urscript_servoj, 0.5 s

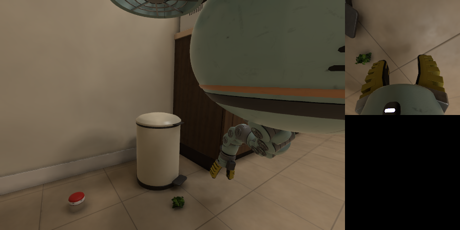R joints -5 -7 18 30 41 -29 7, 438 24 133, 7 16 -98, 29 -95 -14, 58. Torso joints 44. Camera -290 150 557, 97 16 -20, 16 -99 3
servoj([-0.0867, -0.1227, 0.3205, 0.5287, 0.7175, -0.5058, 0.1171])
rq_move(85)
set_torso([0.044])

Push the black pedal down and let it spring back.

servoj([-0.4444, -0.0965, 0.2466, 0.4527, 0.6906, -0.3921, -0.1171])
rq_move(254)
